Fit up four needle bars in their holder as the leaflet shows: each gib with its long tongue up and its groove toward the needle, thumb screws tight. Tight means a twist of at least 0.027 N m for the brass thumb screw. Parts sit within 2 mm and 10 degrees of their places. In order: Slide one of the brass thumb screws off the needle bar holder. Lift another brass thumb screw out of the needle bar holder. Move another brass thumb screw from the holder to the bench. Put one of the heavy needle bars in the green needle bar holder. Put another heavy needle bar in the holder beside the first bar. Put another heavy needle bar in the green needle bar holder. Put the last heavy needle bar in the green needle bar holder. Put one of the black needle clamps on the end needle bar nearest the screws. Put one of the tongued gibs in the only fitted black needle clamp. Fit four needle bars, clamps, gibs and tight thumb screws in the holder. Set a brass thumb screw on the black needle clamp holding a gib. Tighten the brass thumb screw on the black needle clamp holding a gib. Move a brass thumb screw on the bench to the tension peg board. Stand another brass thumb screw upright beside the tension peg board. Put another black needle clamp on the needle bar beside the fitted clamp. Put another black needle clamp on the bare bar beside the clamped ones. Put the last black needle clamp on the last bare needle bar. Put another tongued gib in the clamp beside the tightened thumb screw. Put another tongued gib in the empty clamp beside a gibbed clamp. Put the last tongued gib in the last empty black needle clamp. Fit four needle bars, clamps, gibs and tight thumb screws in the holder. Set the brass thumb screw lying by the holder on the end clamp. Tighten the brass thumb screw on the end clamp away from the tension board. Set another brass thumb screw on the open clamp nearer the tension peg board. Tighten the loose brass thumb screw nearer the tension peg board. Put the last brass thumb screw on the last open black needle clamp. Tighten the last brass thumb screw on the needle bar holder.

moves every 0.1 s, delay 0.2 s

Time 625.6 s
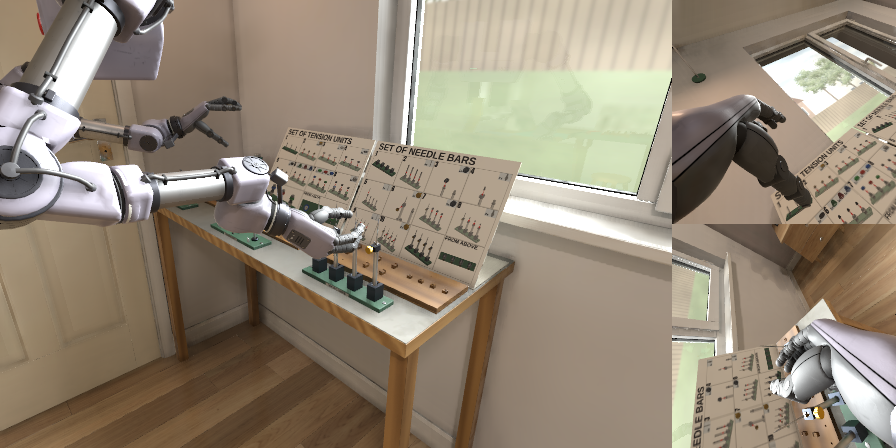C521 R513566431571500570555562444020t515529625i522565625m505564625r489540566l473537560e415527354 L426534547587537532461592501096t515512623i526395624m505394625r484394622l460398603e308516495

R503500500
R503500500
R502500500
R502500499
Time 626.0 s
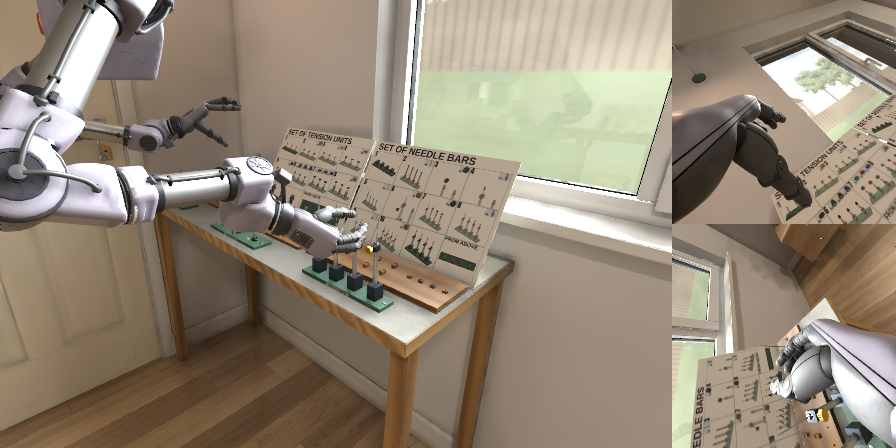C521 R514567431571500570555562444020t515529625i522565625m505564625r489540566l473537560e416528354 L426534547587537532461592501096t515512623i526395624m505394625r484394622l460398603e308516495

hold
hold
hold
hold
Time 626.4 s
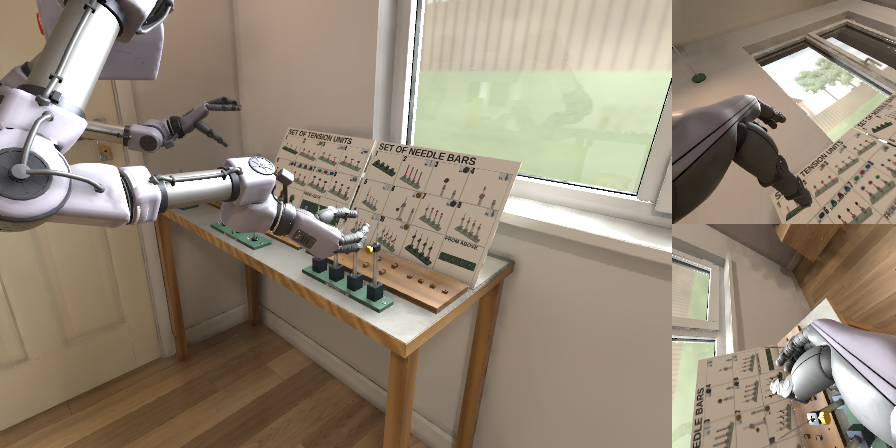C521 R515567431571500570555562444020t515529625i522565625m505564625r489540566l473537560e417528354 L426534547587537532461592501096t515512623i526395624m505394625r484394622l460398603e308516495

hold
R499500500
R498500500
R497500500
R496500499
R492500494
R489500489
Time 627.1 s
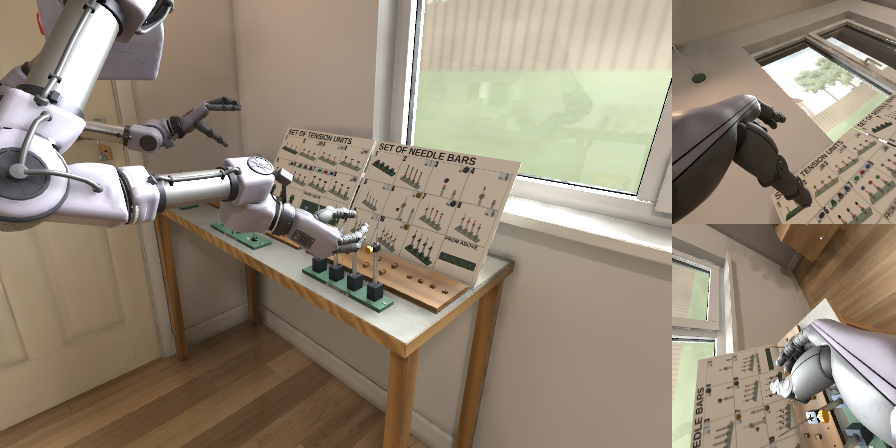C521 R514567431571500570555562444020t515529625i522565625m505564625r489540566l473537560e416528354 L426534547587537532461592501096t515512623i526395624m505394625r484394622l460398603e308516495

R489500488
R491500491
R495500495
R498500498
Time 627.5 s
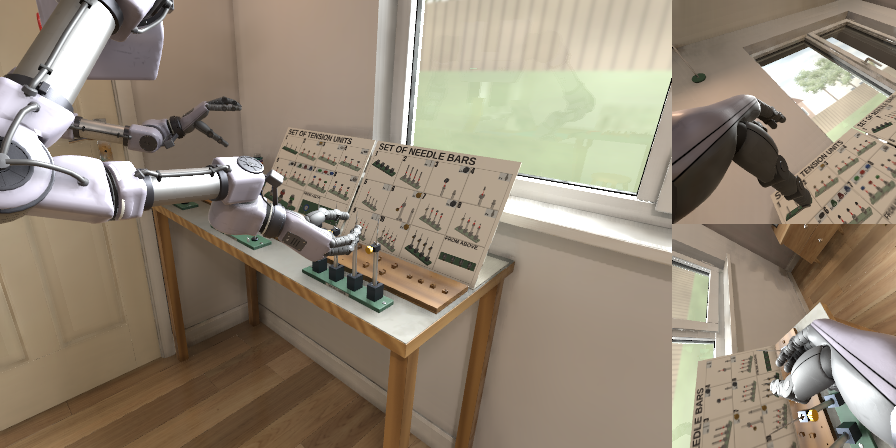C521 R510567428571500570555562444020t515529625i522565625m505564625r489540566l473537560e414524350 L426534546587537532461592501096t515512623i526395624m505394625r484394622l460398603e308516495

hold
hold
R495500506
R489500512
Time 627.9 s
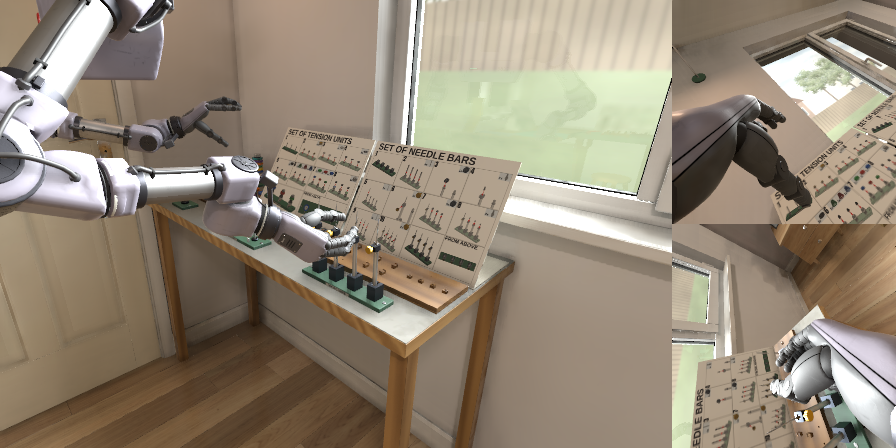C521 R509566426571500570555562444020t515529625i522565625m505564625r489540566l473537560e414523349 L426534547587537532461592501096t515512623i526395624m505394625r484394622l460398603e308516495

R484501520
R484500524
R489500526
R494499523
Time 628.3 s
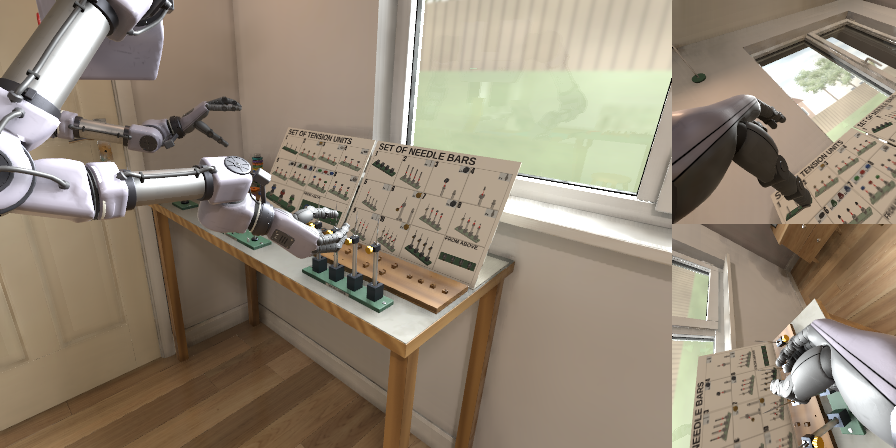C521 R504567432571500570555562444020t515529625i522565625m505564625r489540566l473537560e407526355 L426534546587537532461592501096t515512623i526395624m505394625r484394622l460398603e308516495

R500500517
R504500510
R505500504
R504500501
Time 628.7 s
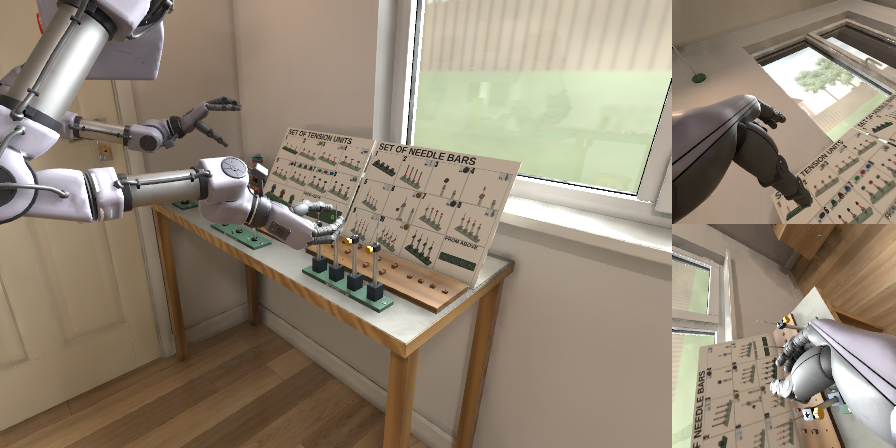C521 R503567441572500570555562444020t515529625i522565625m505564625r489540566l473537560e398532367 L426534547587537532461592501096t515512623i526395624m505394625r484394622l460398603e308516495

R503501499
R503501499
R503500500
R502500500
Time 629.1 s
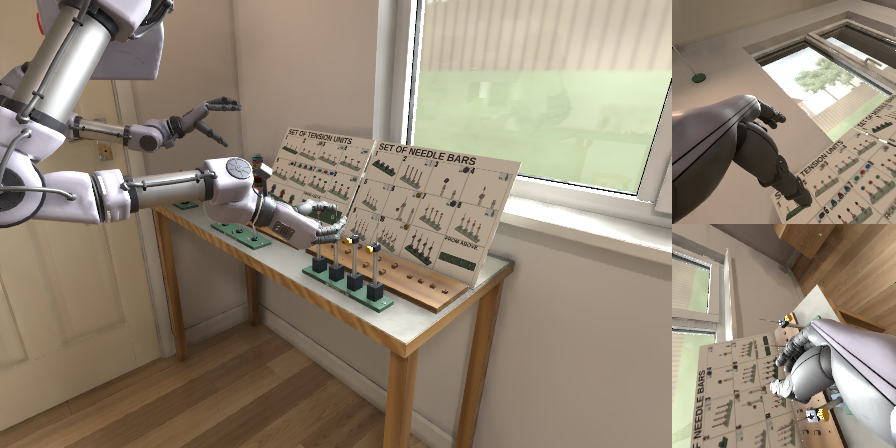C521 R504567441571500570555562444020t515529625i522565625m505564625r489540566l473537560e399533368 L426534547587537532461592501096t515512623i526395624m505394625r484394622l460398603e308516495

hold
hold
hold
hold
R499499500
